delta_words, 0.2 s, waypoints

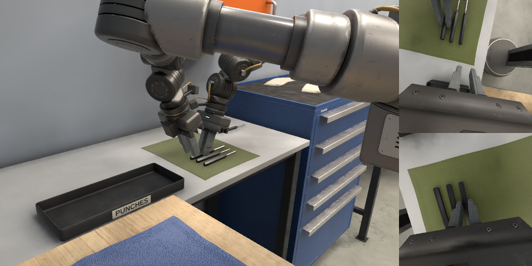R 24 399 958, -24 94 -24, -70 0 72, 13. L -13 331 803, 29 91 29, 70 0 -72, 19. Base. Camera 1267, 1 33 94, 100 -3 0

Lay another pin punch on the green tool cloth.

R right 0 open 15 L right 0
